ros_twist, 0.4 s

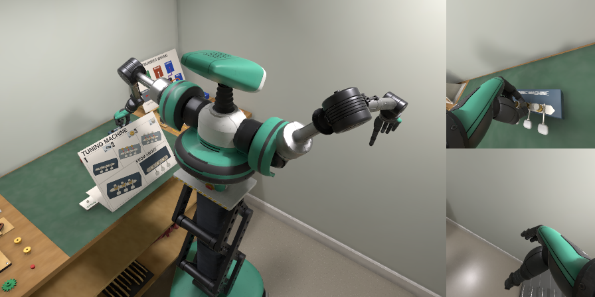R 390 -450 419, 0 0 -100, 100 0 0, 96, tips 15 -12 123, 21 106 124, 4 106 125, -13 107 122, -28 104 102. L 114 773 56, -2 0 -100, 56 -83 -1, 0, tips 16 -36 124, 16 -59 125, 6 -44 71, -9 -40 63, -21 -40 56. Base. Camera -746 -526 1092, 64 44 -62, 60 -80 5

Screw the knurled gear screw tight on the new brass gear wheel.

right_twist: {linear: {x: 0.000, y: 0.000, z: 0.000}, angular: {x: 0.00, y: 0.00, z: 0.00}}
right_gripper: {position: 0.096}
right_thumb: {thumb_x: 0.000, thumb_y: 0.000, thumb_z: 0.000}
right_index: {index_x: 0.000, index_y: 0.000, index_z: 0.000}
right_middle: {middle_x: 0.000, middle_y: 0.000, middle_z: 0.000}
right_ring: {ring_x: 0.000, ring_y: 0.000, ring_z: 0.000}
right_little: {little_x: 0.000, little_y: 0.000, little_z: 0.000}
left_twist: {linear: {x: -0.001, y: 0.000, z: 0.001}, angular: {x: -0.02, y: -0.02, z: -1.45}}
left_gripper: {position: 0.000}
left_thumb: {thumb_x: -0.002, thumb_y: -0.014, thumb_z: -0.005}
left_index: {index_x: 0.002, index_y: 0.016, index_z: -0.007}
left_middle: {middle_x: 0.000, middle_y: 0.000, middle_z: -0.007}
left_ring: {ring_x: -0.002, ring_y: 0.000, ring_z: -0.007}
left_little: {little_x: -0.001, little_y: 0.000, little_z: -0.004}
cmd_vel: {linear: {x: 0.000, y: 0.000}, angular: {z: 0.000}}
